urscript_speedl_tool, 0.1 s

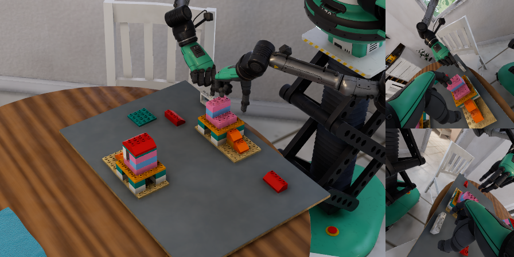R 42 1075 1580, 0 100 0, 62 0 -79, 49, tips 15 3 124, 15 90 126, 6 44 74, -10 41 66, -22 39 60. L 121 995 1393, -2 100 -1, 58 1 -82, 69, tips 15 -5 124, 24 -89 125, 7 -89 125, -10 -40 63, -22 -40 57. Base. Camera 1162, 1 62 79, 100 -1 0

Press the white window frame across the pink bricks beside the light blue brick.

speedl(in_tool([0.025, 0.029, 0.029, 0.00, 0.00, 0.00]), a=5) # right
rq_move(126) # right
set_thumb([0.000, 0.000, 0.000]) # right
set_index([0.000, 0.000, 0.000]) # right
set_middle([0.000, 0.000, 0.000]) # right
set_ring([0.000, 0.000, 0.000]) # right
set_little([0.000, 0.000, 0.000]) # right
speedl(in_tool([-0.009, 0.250, 0.104, 0.00, 0.00, 0.00]), a=5) # left
rq_move(63) # left
set_thumb([0.000, 0.000, 0.000]) # left
set_index([0.000, 0.000, 0.000]) # left
set_middle([0.000, 0.000, 0.000]) # left
set_ring([0.000, 0.000, 0.016]) # left
set_little([0.000, 0.000, 0.000]) # left
set_base([0.000, 0.000, 0.00])
